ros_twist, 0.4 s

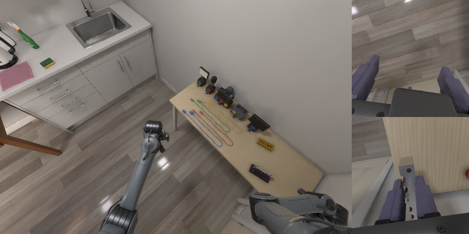R -35 -640 135, 1 0 -100, 49 -87 1, 20. L 462 36 244, 0 0 -100, 0 -100 0, 94. Base. Camera 220 -13 1038, 42 -9 -90, -22 -98 0

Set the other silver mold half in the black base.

right_twist: {linear: {x: 0.081, y: 0.021, z: 0.012}, angular: {x: 0.00, y: 0.02, z: 1.72}}
right_gripper: {position: 0.000}
left_twist: {linear: {x: 0.000, y: 0.000, z: 0.000}, angular: {x: 0.00, y: 0.00, z: 0.00}}
left_gripper: {position: 0.094}
cmd_vel: {linear: {x: 0.000, y: 0.000}, angular: {z: 0.000}}
